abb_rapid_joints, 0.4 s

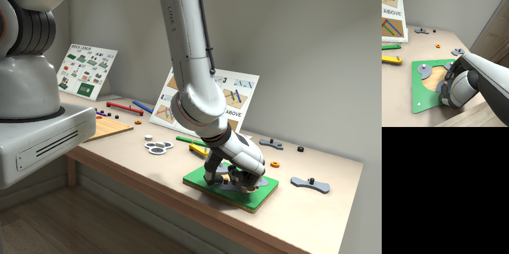R joints 90 33 131 -60 -39 62, 215 -451 19, 28 14 -95, 49 -87 2, 7, tips 24 46 155, 25 87 156, 9 62 103, -14 57 93, -31 57 83. Torso joints 556. Base. Camera -452 -454 369, 94 15 -30, 19 -98 9
MoveAbsJ [90.1,33.2,130.5,-60.2,-38.9,61.8], vmax, fine, tool0;
g_MoveTo 7.3;
Set_thumb [24.1,46.2,154.5];
Set_index [25.0,87.3,156.4];
Set_middle [8.6,62.2,103.3];
Set_ring [-14.1,56.9,93.0];
Set_little [-30.7,56.9,82.6];
Set_torso [556.2];
Set_base [0.0,0.0,0.0];

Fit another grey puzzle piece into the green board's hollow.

MoveAbsJ [89.9,29.9,131.3,-63.0,-38.7,65.1], vmax, fine, tool0;
g_MoveTo 7.2;
Set_thumb [24.0,46.3,154.5];
Set_index [24.9,86.8,156.2];
Set_middle [8.8,62.4,105.1];
Set_ring [-14.1,57.1,93.7];
Set_little [-29.8,55.3,84.3];
Set_base [-0.1,0.0,0.0];
